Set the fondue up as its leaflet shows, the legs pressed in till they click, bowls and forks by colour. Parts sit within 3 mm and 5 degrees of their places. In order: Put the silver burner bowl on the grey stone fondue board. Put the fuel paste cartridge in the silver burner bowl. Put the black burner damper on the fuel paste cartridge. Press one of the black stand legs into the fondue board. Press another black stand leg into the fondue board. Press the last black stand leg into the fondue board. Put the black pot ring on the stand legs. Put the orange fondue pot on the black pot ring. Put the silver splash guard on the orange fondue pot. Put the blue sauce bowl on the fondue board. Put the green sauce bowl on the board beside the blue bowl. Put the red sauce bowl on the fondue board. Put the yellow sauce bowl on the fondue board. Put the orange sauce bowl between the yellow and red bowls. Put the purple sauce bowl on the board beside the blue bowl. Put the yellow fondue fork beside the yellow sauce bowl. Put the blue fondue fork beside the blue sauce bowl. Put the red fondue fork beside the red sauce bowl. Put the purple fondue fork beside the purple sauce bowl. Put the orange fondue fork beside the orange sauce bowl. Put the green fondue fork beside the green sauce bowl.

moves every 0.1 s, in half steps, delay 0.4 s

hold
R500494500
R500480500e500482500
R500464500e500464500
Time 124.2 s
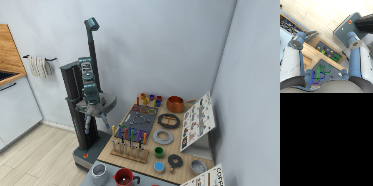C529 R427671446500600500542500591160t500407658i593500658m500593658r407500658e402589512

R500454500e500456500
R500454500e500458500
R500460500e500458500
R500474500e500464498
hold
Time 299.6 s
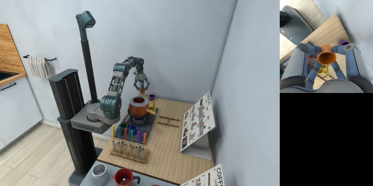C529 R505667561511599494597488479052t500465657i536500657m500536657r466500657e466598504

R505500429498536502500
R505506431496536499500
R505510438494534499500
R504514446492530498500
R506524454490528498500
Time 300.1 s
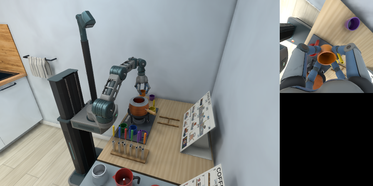C529 R506665542506600492584491447052t500465657i536500657m500536657r466500657e462599492

R506534460490528498500
R506544471492528498500
R505554478495530497500
R505558487497530497500
R504556491497530497500
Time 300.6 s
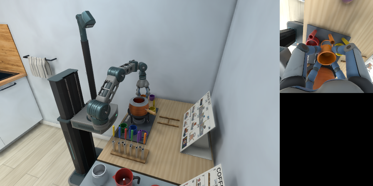C529 R508670528504599484565485426052t500465657i536500657m500536657r466500657e460600488

R503550497496522499500
R502542500498514500500
R502524500
hold
hold
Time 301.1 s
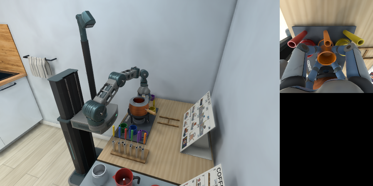C529 R509685524501598479544481412052t500465657i536500657m500536657r466500657e461612491

hold
R500504500
R498508498502500498500
R498510498
R498508500
R502510502
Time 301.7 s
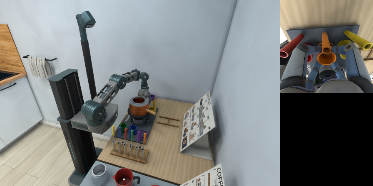C529 R509688524500598479541481411052t500465657i536500657m500536657r466500657e461615492

R502510500
R500508498e499496494
R498508500e498490491
R500506500e501490494
hold
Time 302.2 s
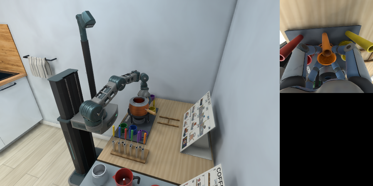C529 R509691524501598480541481411052t500465657i536500657m500536657r466500657e460618491

R500500500
hold
hold
Rt500510496i485500494m500486495
R500500500
